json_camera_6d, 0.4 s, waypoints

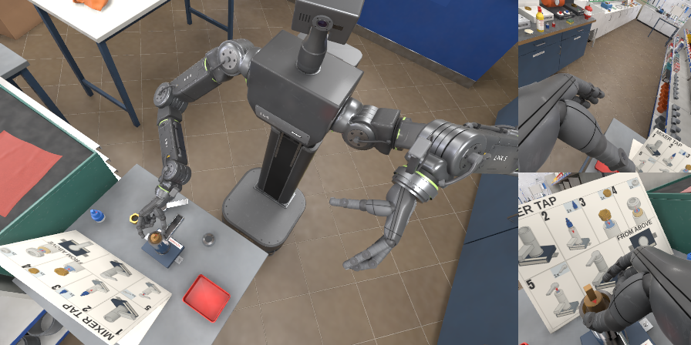R -330 189 873, 11 98 14, -97 14 -19, 30, tips 13 11 104, 13 71 105, 5 36 62, -8 34 55, -18 33 50. L 133 95 445, -90 24 37, -15 -95 26, 81, tips 13 10 103, 18 -89 104, 3 -89 105, -11 -90 102, -24 -88 86. Base. Camera 1049, 11 -47 -88
{"right": {"position": [-0.330, 0.189, 0.873], "rotation": [0.205, 0.116, -0.972, -0.972, 0.140, -0.188], "gripper": 0.030, "thumb": [0.013, 0.011, 0.104], "index": [0.013, 0.071, 0.105], "middle": [0.005, 0.036, 0.062], "ring": [-0.008, 0.034, 0.055], "little": [-0.018, 0.033, 0.050]}, "left": {"position": [0.133, 0.095, 0.445], "rotation": [-0.417, -0.173, -0.892, -0.153, -0.954, 0.257], "gripper": 0.081, "thumb": [0.013, 0.010, 0.103], "index": [0.018, -0.089, 0.104], "middle": [0.003, -0.089, 0.105], "ring": [-0.011, -0.090, 0.102], "little": [-0.024, -0.088, 0.086]}, "base": [0.000, 0.000, 0.000]}

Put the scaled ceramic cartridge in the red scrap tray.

{"right": {"position": [-0.327, 0.199, 0.875], "rotation": [0.206, 0.115, -0.972, -0.972, 0.139, -0.189], "gripper": 0.018, "thumb": [0.013, 0.017, 0.104], "index": [0.013, 0.063, 0.105], "middle": [0.005, 0.036, 0.062], "ring": [-0.008, 0.033, 0.055], "little": [-0.018, 0.033, 0.049]}, "left": {"position": [0.133, 0.095, 0.445], "rotation": [-0.418, -0.174, -0.892, -0.153, -0.954, 0.257], "gripper": 0.081, "thumb": [0.013, 0.010, 0.103], "index": [0.018, -0.089, 0.104], "middle": [0.003, -0.089, 0.105], "ring": [-0.011, -0.090, 0.102], "little": [-0.024, -0.088, 0.086]}, "base": [0.000, 0.000, 0.000]}
